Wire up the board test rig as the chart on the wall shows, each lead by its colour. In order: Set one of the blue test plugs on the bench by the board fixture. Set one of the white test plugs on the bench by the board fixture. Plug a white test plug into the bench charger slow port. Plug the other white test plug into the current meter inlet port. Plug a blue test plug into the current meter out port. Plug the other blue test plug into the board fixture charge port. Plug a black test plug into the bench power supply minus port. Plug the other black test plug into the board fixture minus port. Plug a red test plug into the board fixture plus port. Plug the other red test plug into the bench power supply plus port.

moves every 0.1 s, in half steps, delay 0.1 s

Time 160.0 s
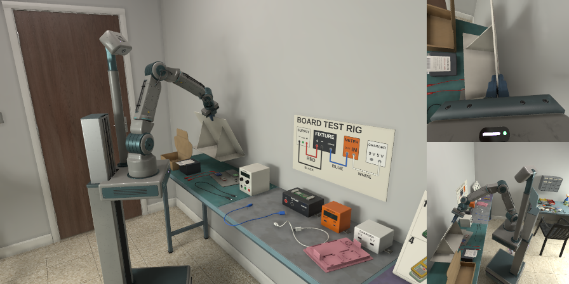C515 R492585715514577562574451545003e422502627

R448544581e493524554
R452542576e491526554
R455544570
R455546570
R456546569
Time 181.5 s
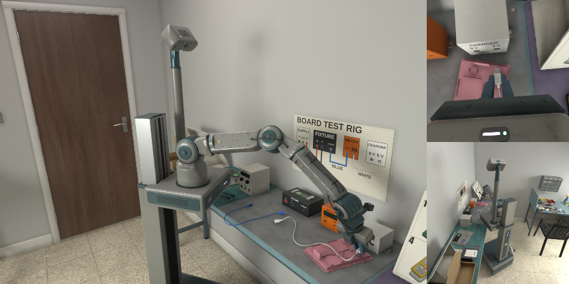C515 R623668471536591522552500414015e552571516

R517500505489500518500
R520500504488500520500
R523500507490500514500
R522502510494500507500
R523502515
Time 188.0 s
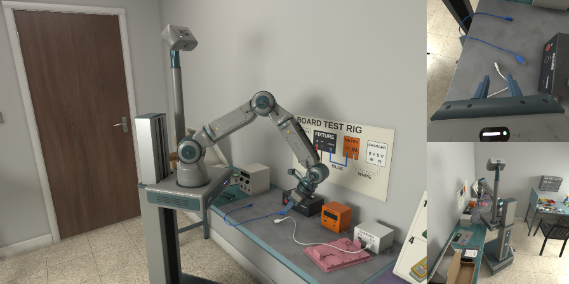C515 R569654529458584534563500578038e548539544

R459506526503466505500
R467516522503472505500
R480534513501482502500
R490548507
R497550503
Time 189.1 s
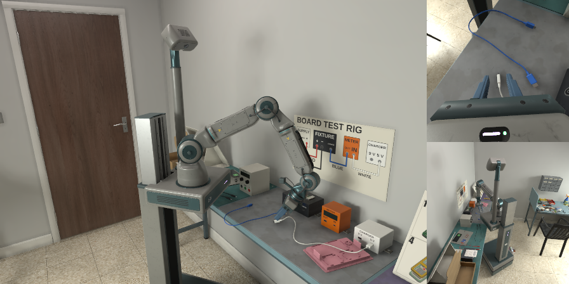C515 R561666534448582524542500591038e552545550

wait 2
R499500498505500497476
R500500494512500493500
R499502489522498488500
R499502489530498483500
R497502487530500481500
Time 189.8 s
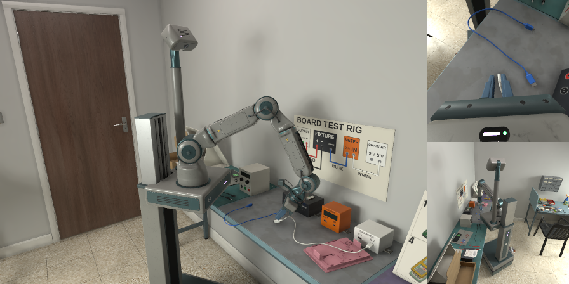C515 R561666533453582533541487590014e551545544

R497500487530500483500
R499502489525498486500
R500508492517498490500
R499518496512500493500
R498526499509500496500
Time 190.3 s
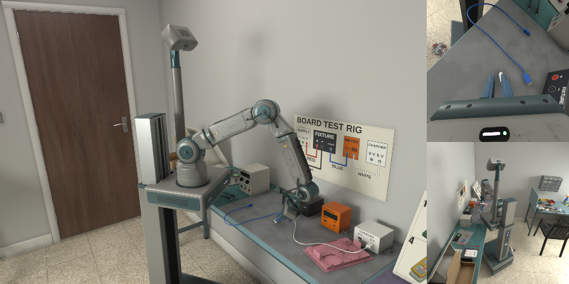C515 R561668530462578549537464586014e548545529

R502524507507502498500
R507516519
R511508526502500499500
R513504529
R513502529500500500500
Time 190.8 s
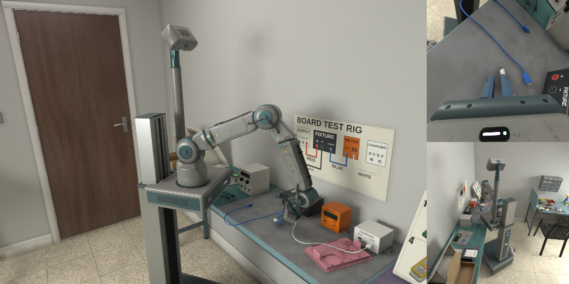C515 R562672534464576553537459584014e549550526

R509500527496500501500
R505500518489500503500
R504502509483500508500
R501504502478500511500e514500554
R501504502476500512500
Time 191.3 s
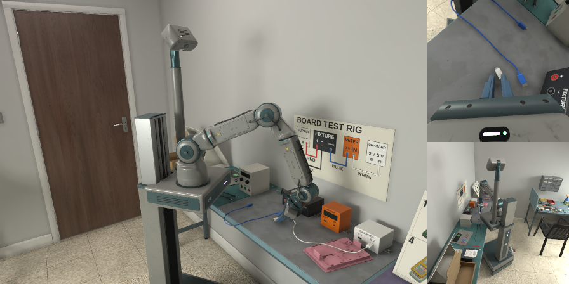C515 R564672539462579548537466586014e551549533

R501504502479500509500
R499502502484500506500
hold
hold
hold
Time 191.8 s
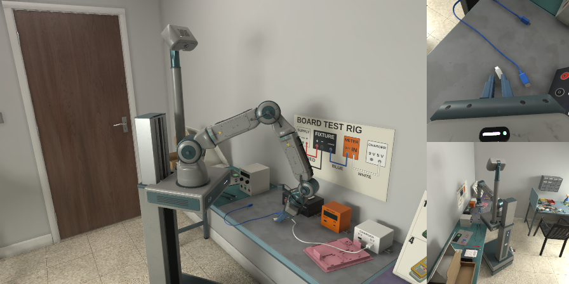C515 R564673539456583535539482590014e553549543

R500502500500500500497
hold
hold
hold
hold
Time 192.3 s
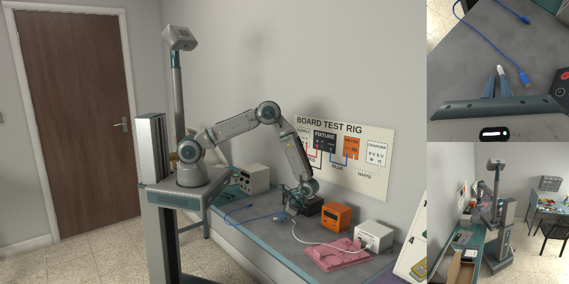C515 R564673539456583535539482590011e553549543

hold
R499490498495500503523
R499480498491500504500
R498476499486500506500
R498482499481500509500
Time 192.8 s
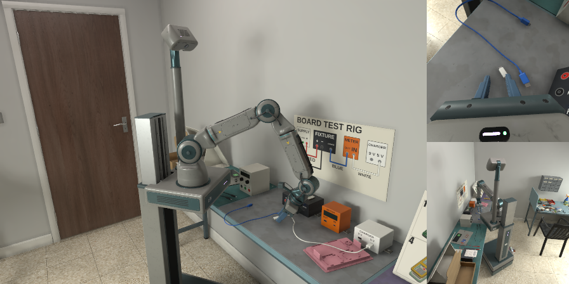C515 R564671539455583532540487591034e553547545

R499488498481500509500
R499492498486500506500
R499494498
hold
hold
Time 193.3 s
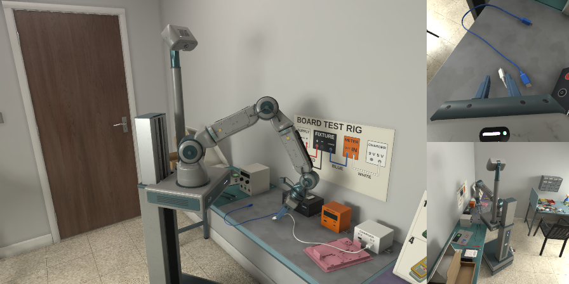C515 R564668538450584522540500592034e553546553

hold
hold
hold
hold
R498500499495500495490
R496500501493500488500
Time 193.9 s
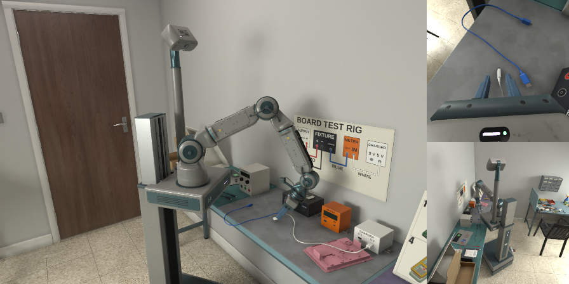C515 R564668538450584522540500592034e553546553

R495498505491498479500
R495498505491498474500
R495498505487498471500
R494498507486500469500
R494498507486500467500
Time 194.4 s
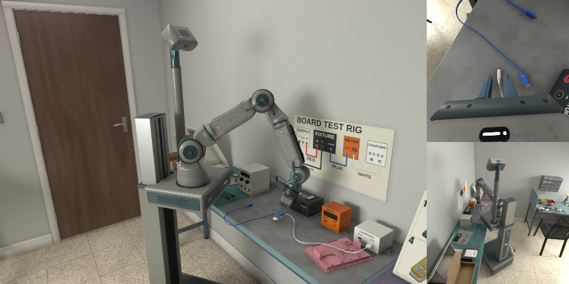C515 R563668539466593515539500592024e548537555

R495496505488500470500
R495496503489498474500
R498500501491498481500
R498510501495500488500
R500518500
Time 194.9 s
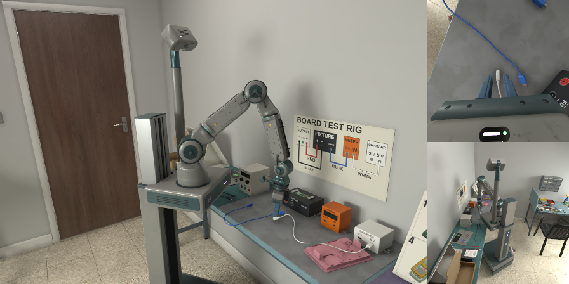C515 R561668541490599504538500592024e541528556

R500524500
R500524500
R500516500
R500506500
hold
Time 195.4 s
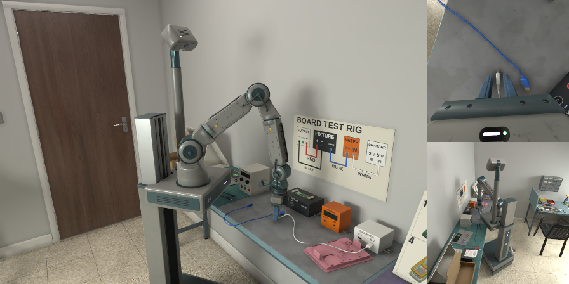C515 R561673541492600504538500592024e544531554

R498500499500500500476
hold
R500500500
hold
hold
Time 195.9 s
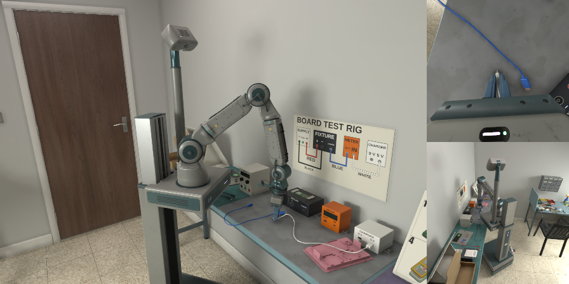C515 R561673541492600504538500592007e544531554

hold
R500480500
R501460498500502500500
R500452494503508503500
R497458487506516508500
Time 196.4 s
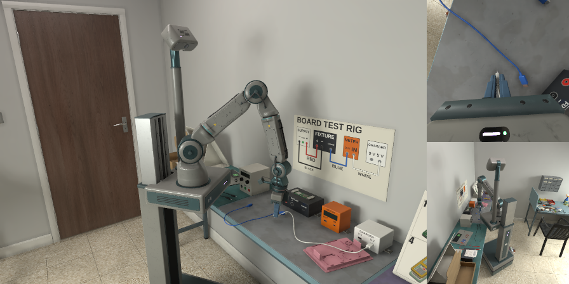C515 R561668540492600504540500592007e541528555

R500464479509526513500e489488501
R499468475511532513500
R499470475512534516500
R499470473512534516500
R499470475512532516500
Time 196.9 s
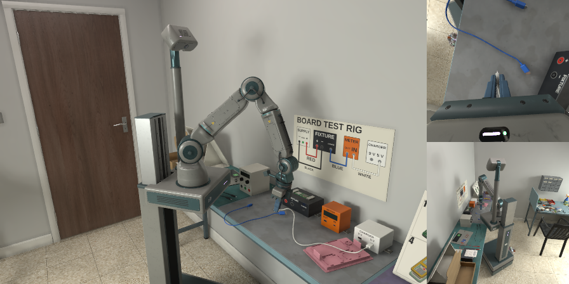C515 R561659535483597516561498579007e538525553

R499472475511532513500
R503476476511534513500
R507482475513536512500
R515492477514536510500
R519500476515536506500
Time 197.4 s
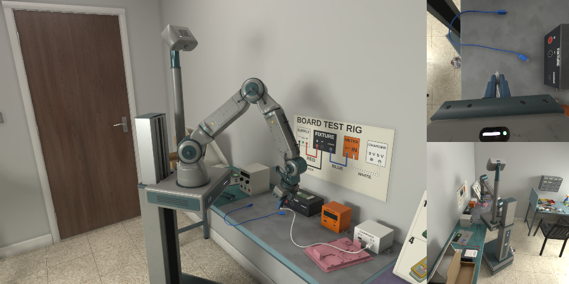C515 R562653529479592532583499556007e539526547

R523506477513536506500
R525508478513536504500
R525510478513536504500
R525510476513536504500e512528464
R527510477513536504500e513530468
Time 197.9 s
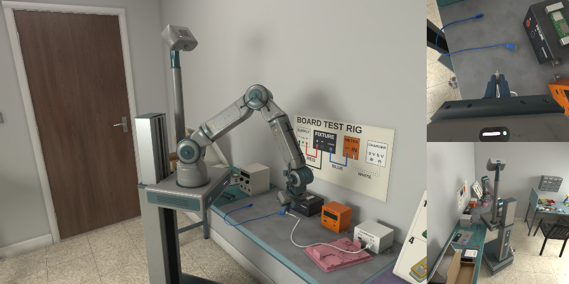C515 R568654523488587548596498527007e542532536

R528512481513536504500e509528467
R525526499510534503500
R522542519508530502500
R520560545504524501500
R520568562502520501500
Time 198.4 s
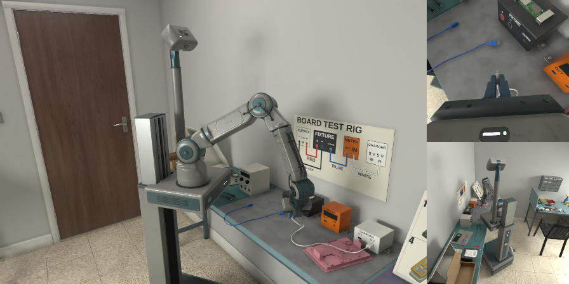C515 R574661523501582558600500498007e545540529

R514560566500514500500
R512542560
R507526548
R505516535498500499514
R501508519
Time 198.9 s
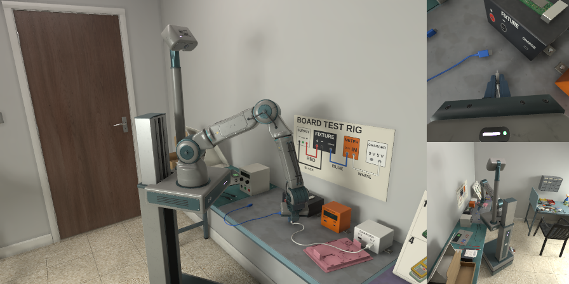C515 R578673537506582557600500490007e550546532

hold
hold
R500498500502500501513
R500486500
R501472498
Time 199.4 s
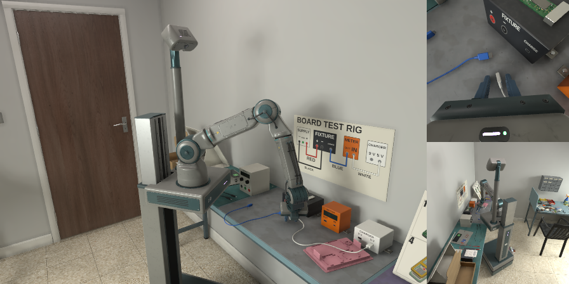C515 R578674539505582557600500490034e550546534

R499466498
R499470496
R499482496
hold
R500500500
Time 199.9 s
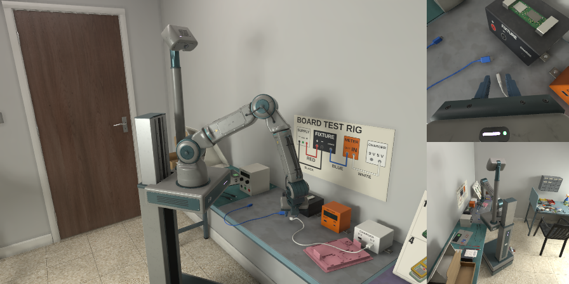C515 R578667538506582557599500490034e547541534

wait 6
R506496502500494500480
R513494506499486502500
R519494507501482504500
R517498507500482508500
R510508503499488510500
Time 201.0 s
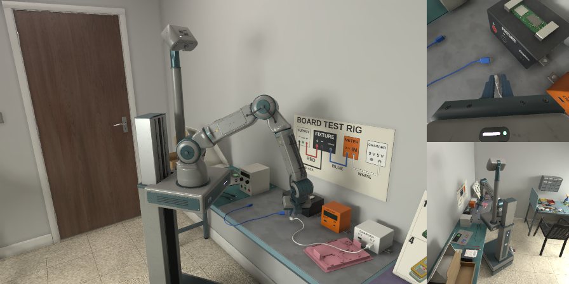C515 R580666539500582558600502498014e549543536

R504518501501496513500
R501520498499500518500
R501516496500500523500
R501514496499500527500e524544519
R499516496500500531500
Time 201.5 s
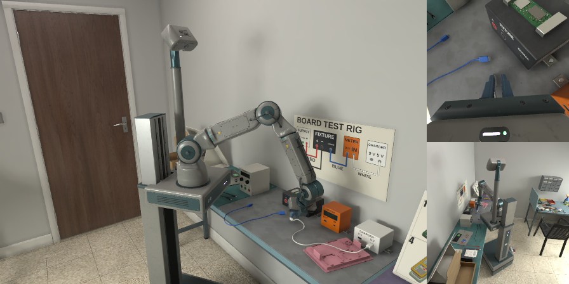C515 R581670539485581557599516503014e553550539

R490514497500500531500
R482510499499500527500
R475504499499500518500
R473502499499500510500
R472502496
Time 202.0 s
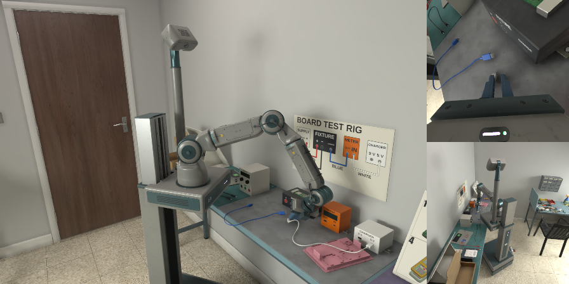C515 R579672538467576557592539502014e557560542

R474502497501500498500
R482502499501500490500
R490504499501500482500
R494504500501500475500
R496504499499500473500
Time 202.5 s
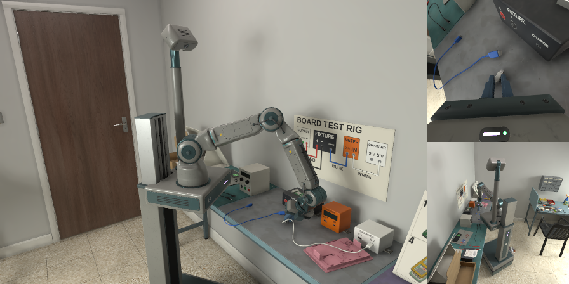C515 R574673538471577557594534502014e556556541

R498504501500500477500
R498506499500500485500
R498506499500500494500
R498506499499500498497
hold
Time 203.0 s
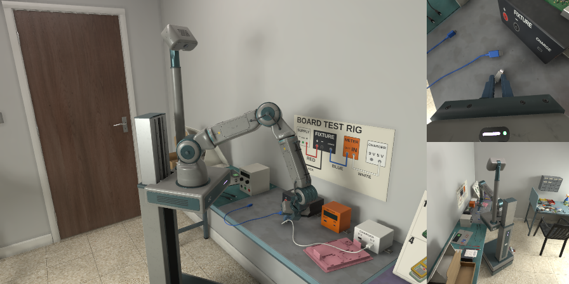C515 R573673538484580557598518502014e553550538

hold
hold
R500504500501504504503
R502504501501508511500
R501502502501514519500
R499498502500518523500
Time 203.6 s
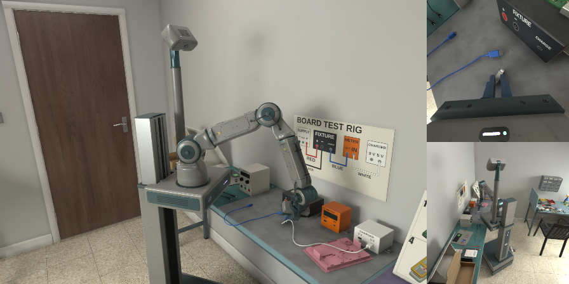C515 R573673538483580558598521500011e553551538

R501498502500526521500
R501498502502532515500
R501498502502538509500e496496493
R501498502500538506500
R501498502499538502500
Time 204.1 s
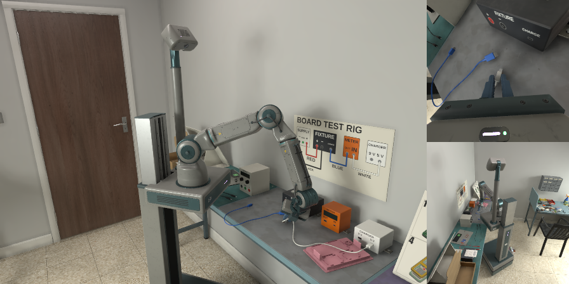C515 R573672538486576563590536477014e554553537

R499500502500538500500
R498502501498536493500
R497502503495530488500
R495502503490516483500
R496504501487506480500
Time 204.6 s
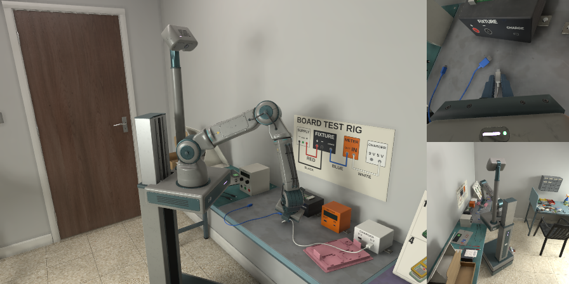C515 R573673539508577563580533449014e551547534

R498504501486500482500
R498502501491500489500
R498502501495500495500
hold
hold
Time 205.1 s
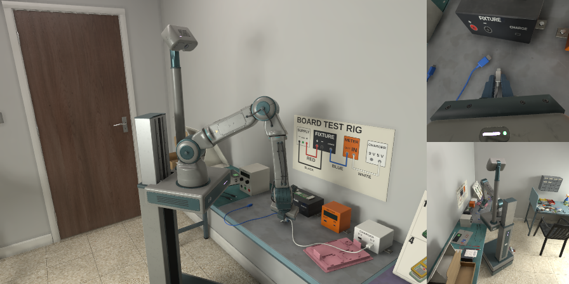C515 R572673540520581556582518445014e548543533

hold
R500500500500500500497
hold
hold
hold
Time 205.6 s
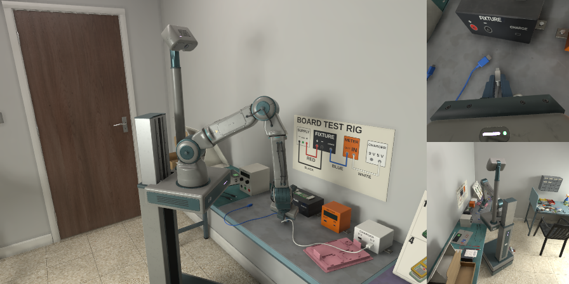C515 R572673540520581555582517445012e548543533

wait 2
R500500500500500500503
hold
R503500503
R506502508
R507502510500500500496
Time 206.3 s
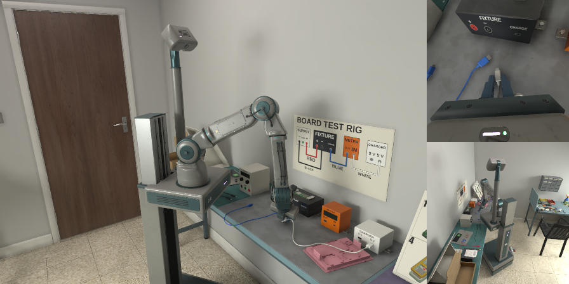C515 R572673540520581555582517445015e548543533

hold
hold
hold
R502502501499500496500
R502504501496500493500
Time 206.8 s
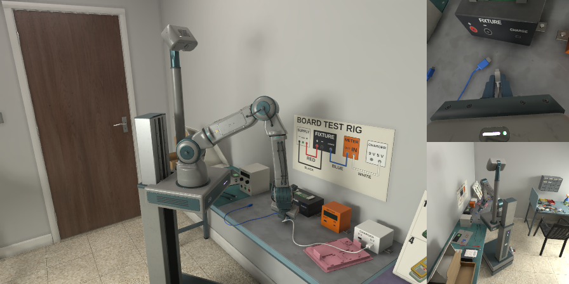C515 R573673541520581555582517445012e548543534

R502506501491500487500
R502508499488500484500e499494504
R502508499490500485500
R502508499491500487500
R502508499494500492494
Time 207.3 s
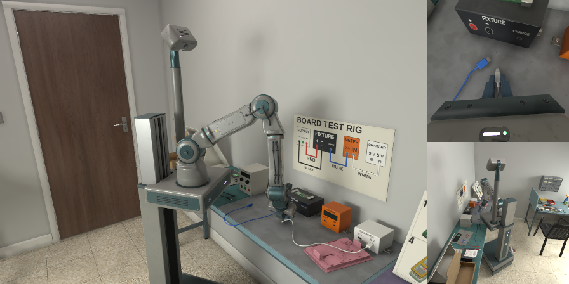C515 R573674541530582549583503444012e547541534

R502508499497500497494
R502508499498500499494
hold
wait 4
R502488499
R505470495
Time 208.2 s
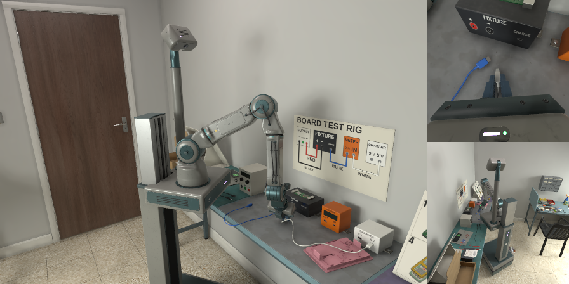C515 R573674541532582548583500445011e547541534

R514456479500508500500
R528454460500514500500
R547458438500520500500
R557468423500526500500
R562480414502530501500
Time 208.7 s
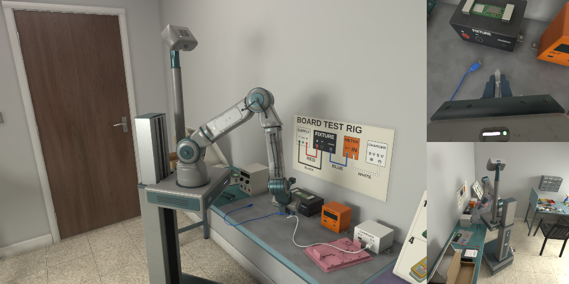C515 R579664534536582544578500437011e542534533

R564490412502530501500
R565494410500530500500e509522482
R562496414498528499500e511524484
R553504430498524499500e513528485
R543514450499518498500e512528487
